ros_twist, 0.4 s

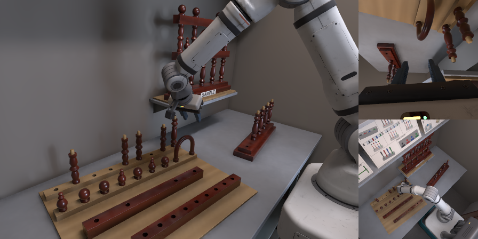R 564 35 201, 11 -63 -77, 97 23 -5, 44. Base. Camera 94 684 494, 59 -72 -36, -76 -65 6

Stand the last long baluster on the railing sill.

twist: {linear: {x: 0.211, y: 0.023, z: -0.039}, angular: {x: -0.12, y: -0.13, z: -0.26}}
gripper: {position: 0.044}
cmd_vel: {linear: {x: 0.000, y: 0.000}, angular: {z: 0.000}}
